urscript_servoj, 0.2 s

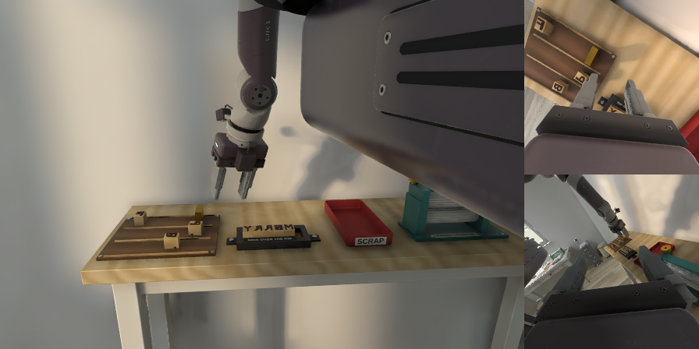R joints 56 23 84 76 -119 -85 -163, 289 -180 1045, 45 89 -7, 83 -45 -33, 94. L joints 1 58 24 81 93 -12 98, 534 246 883, 28 22 -94, 27 -95 -14, 50. Torso joints 843. Base. Camera -119 276 1119, 95 -14 -29, -15 -99 -1
servoj([0.9821, 0.4047, 1.4582, 1.3201, -2.0815, -1.4810, -2.8412]) # right
rq_move(0) # right
servoj([0.0206, 1.0086, 0.4119, 1.4160, 1.6280, -0.2176, 1.7156]) # left
rq_move(120) # left
set_torso([0.843])
set_base([0.000, 0.000, 0.0000])

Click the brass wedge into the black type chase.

servoj([0.0015, 1.0408, 0.3897, 1.3824, 1.7178, -0.3081, 1.7836]) # left
